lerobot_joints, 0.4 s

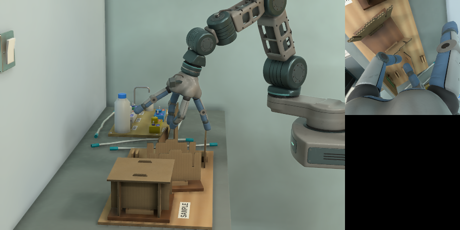R joints 30 -79 18 102 18 45 101, 550 195 176, 31 2 -95, 39 -92 11, 12, tips 0 -16 157, 116 0 144, 0 15 157, -118 0 143. Torso joints 586. Base. Camera 333 1872 651, 12 -96 -26, -99 -13 1
{"j1.pos": 29.7, "j2.pos": -78.9, "j3.pos": 18.4, "j4.pos": 101.7, "j5.pos": 18.4, "j6.pos": 45.4, "j7.pos": 100.7, "grip.pos": 7, "thumb_x.pos": 0.0, "thumb_y.pos": -15.7, "thumb_z.pos": 157.5, "index_x.pos": 116.4, "index_y.pos": 0.0, "index_z.pos": 144.5, "middle_x.pos": 0.0, "middle_y.pos": 15.3, "middle_z.pos": 157.2, "ring_x.pos": -117.6, "ring_y.pos": 0.0, "ring_z.pos": 143.5, "t1.pos": 585.9, "forward.pos": 0.0, "left.pos": 0.0, "turn_left.pos": 0.0}

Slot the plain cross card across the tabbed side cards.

{"j1.pos": 23.8, "j2.pos": -66.3, "j3.pos": 23.5, "j4.pos": 92.4, "j5.pos": 25.5, "j6.pos": 60.7, "j7.pos": 56.3, "grip.pos": 8, "thumb_x.pos": 0.0, "thumb_y.pos": -15.4, "thumb_z.pos": 157.5, "index_x.pos": 122.6, "index_y.pos": 0.0, "index_z.pos": 138.7, "middle_x.pos": 0.0, "middle_y.pos": 15.0, "middle_z.pos": 157.2, "ring_x.pos": -123.5, "ring_y.pos": 0.0, "ring_z.pos": 138.4, "t1.pos": 585.9, "forward.pos": 0.1, "left.pos": 0.0, "turn_left.pos": 0.0}
